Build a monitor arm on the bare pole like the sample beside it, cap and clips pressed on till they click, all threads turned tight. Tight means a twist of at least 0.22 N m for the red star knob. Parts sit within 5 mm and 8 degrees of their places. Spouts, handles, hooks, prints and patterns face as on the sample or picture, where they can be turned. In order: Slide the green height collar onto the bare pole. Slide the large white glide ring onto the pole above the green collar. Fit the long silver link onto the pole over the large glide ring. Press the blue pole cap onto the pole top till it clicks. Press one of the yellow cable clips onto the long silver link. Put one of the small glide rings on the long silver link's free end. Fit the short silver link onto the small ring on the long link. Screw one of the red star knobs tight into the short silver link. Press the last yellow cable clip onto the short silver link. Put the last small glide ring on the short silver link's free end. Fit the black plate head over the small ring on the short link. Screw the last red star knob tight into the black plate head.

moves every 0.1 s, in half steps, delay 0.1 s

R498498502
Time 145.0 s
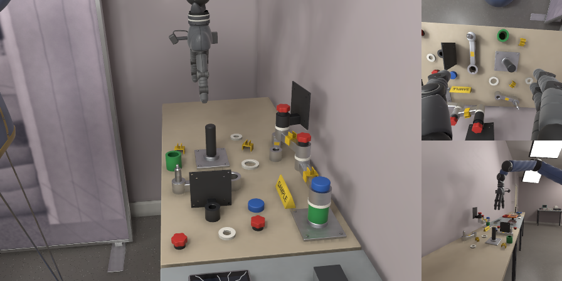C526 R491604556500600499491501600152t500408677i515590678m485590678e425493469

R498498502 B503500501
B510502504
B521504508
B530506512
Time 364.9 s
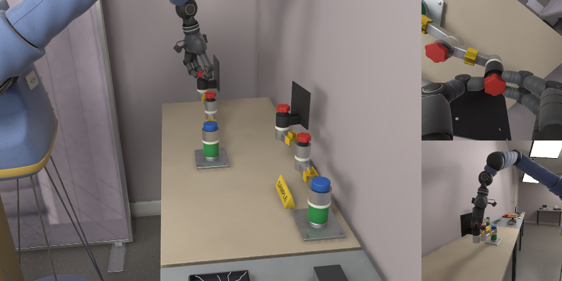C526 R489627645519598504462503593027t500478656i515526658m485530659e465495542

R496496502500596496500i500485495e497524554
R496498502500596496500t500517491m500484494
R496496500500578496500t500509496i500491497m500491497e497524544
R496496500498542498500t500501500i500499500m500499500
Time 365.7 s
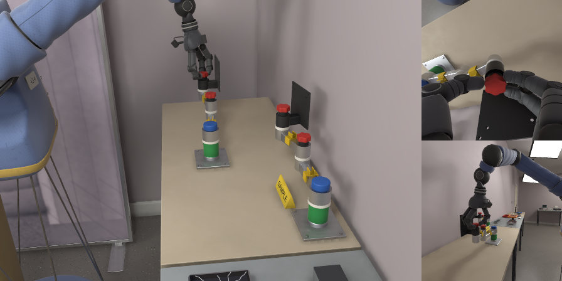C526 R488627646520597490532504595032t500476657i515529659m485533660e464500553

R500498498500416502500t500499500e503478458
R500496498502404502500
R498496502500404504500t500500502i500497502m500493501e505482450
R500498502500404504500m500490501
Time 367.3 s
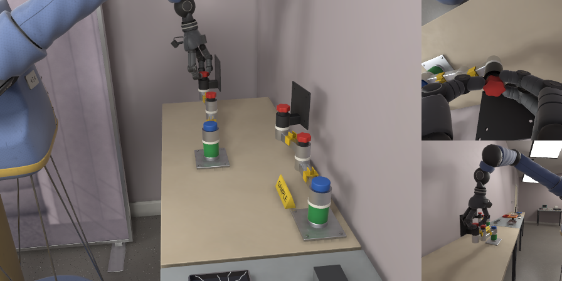C526 R488627646520598490533503594026t500477657i515522659m485530660e464501553

Rt500506497m500489496
R498498498500500500500i500495498
Rm500488496
Rt500506497
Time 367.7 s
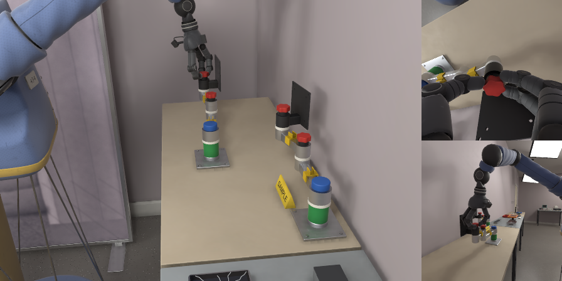C526 R488627646520597490533503594027t500477658i515522659m485530660e464501553

hold
R498498500500500500500
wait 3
R498498500500500500500
hold
hold
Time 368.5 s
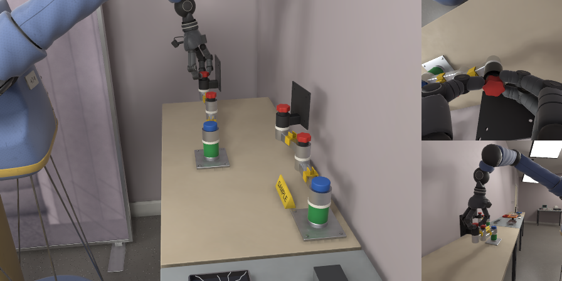C526 R488627646520597490533503594027t500476658i515522659m485529660e464501554

hold
R498498496500498500500t500506498i500497499m500490497
R498498492t500502499i500499500m500496499
R506498490500498500500t500499500i500501500m500501500
R512498492500492500500t500498500i500501500m500501500
R512498494500460502500t500496500i500502500m500502500
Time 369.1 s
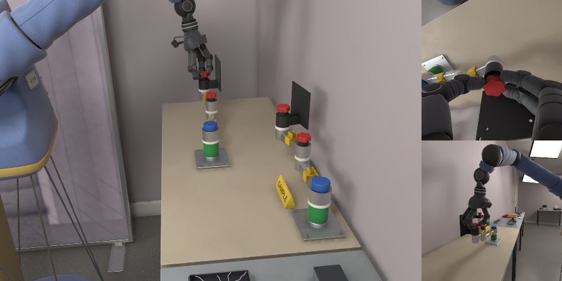C526 R489627646520597490531503595030t500476658i515524659m485532661e465501553

R506498494500426502500t500495500i500502499m500502499e505484462
R502498494500408502500t500494501i500505500m500503500
R500498498500404502500t500504501i500501501m500495500e505480450
R502496500502404504500t500505501i500501501m500499500
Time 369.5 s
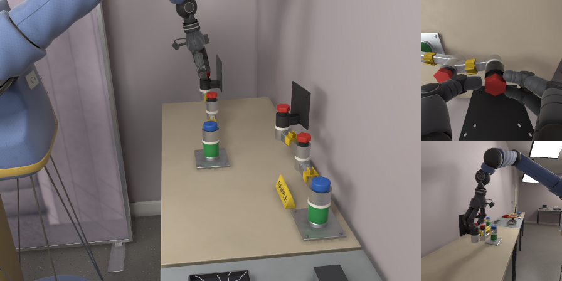C526 R491627645521598500480504598039t500471658i515529659m485534660e465497544

R500496502502410504500t500505500m500501500e505488456
R498498500500444502500t500502500
R496496502500478500500t500498500
R496496504t500504497i500493498m500492497
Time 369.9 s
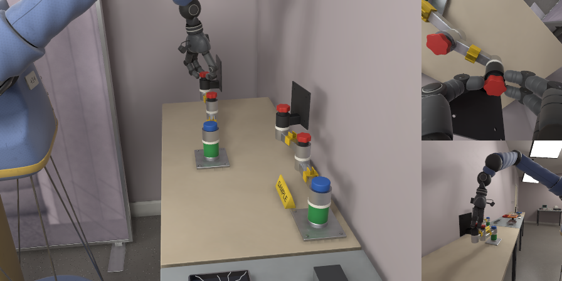C526 R491627645516598509435503576033t500476659i515530660m485534661e465494538

Rt500512492i500487494m500484494
Rt500519488i500482492m500480492
Rt500514492i500490496m500486495
Rt500513494i500492498m500487496
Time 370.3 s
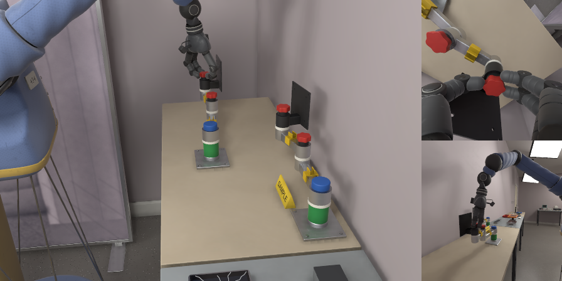C526 R491628646516598510434503575026t500477657i515523657m485530659e465494538

Rt500514493i500491497m500485495
Rt500516492i500489496m500484494
Rt500517491i500488495m500482493
hold
hold
R498494502
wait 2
R496496502500520500500
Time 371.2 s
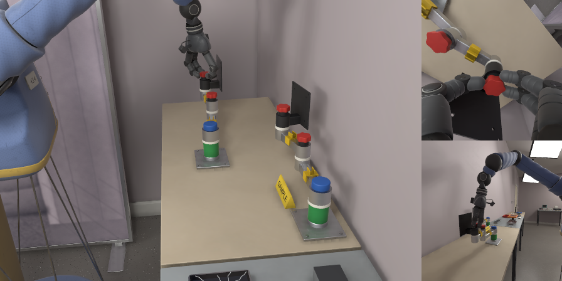C526 R491627646516598510434503575026t500478658i515522658m485529659e465494538

R496496502500538498500
R496496502500548498500
R496496502500548498500t500518490i500487495m500481493e500510526
R496496502500548498500
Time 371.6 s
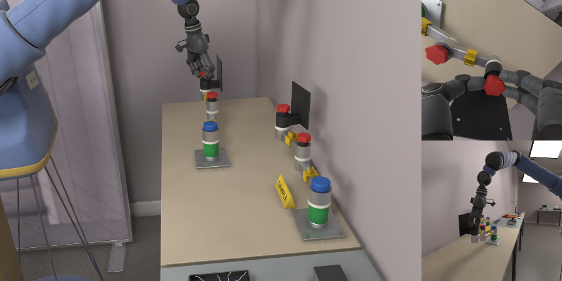C526 R491627646519598505461503592026t500478658i515522658m485530660e465496541

R496496500500548498500
R496496500500548498500
R496496498498548498500e498512530
R496498498498548498500
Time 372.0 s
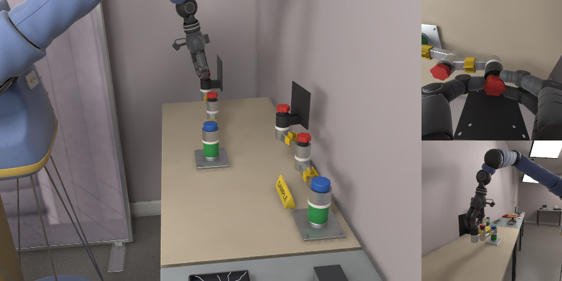C526 R491627646521598498494503600025t500478658i515522659m485530660e465498547

R496498498500548498500
R498496496500548498500e502516524
R498498496500544498500
R498498496498528498500t500516491i500488494m500481492
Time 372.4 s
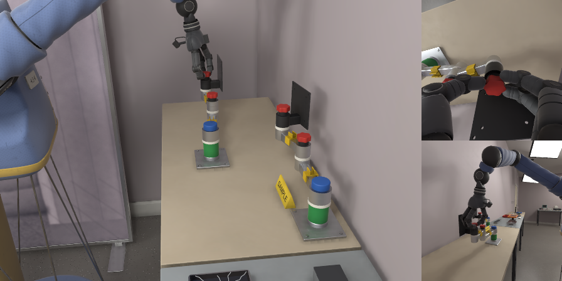C526 R490627646520598491528503596025t500478658i515523659m485530660e465501552

hold
R498498494500502500500
hold
hold
